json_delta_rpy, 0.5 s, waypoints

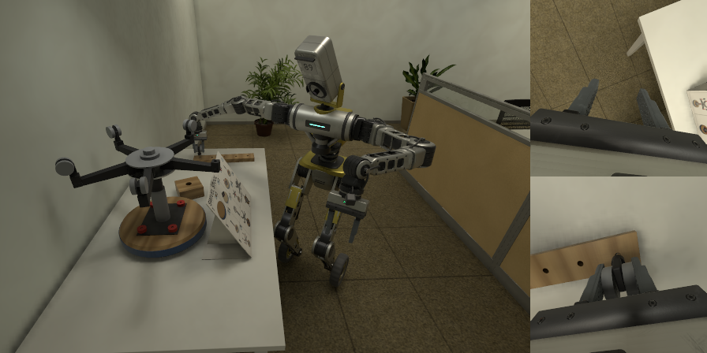R 114 -756 73, 5 5 -100, 63 -77 0, 40. L 590 293 255, 34 1 -94, 2 -100 -1, 62. Base. Camera 1268 450 839, -73 -46 -51, -53 85 1

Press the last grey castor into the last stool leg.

{"right": {"position": {"x": 60.8, "y": 19.1, "z": 97.7}, "rotation": {"roll": -0.1, "pitch": 0.2, "yaw": 29.0}, "grip": 0.27}, "left": {"position": {"x": -0.2, "y": 0.5, "z": 0.0}}}
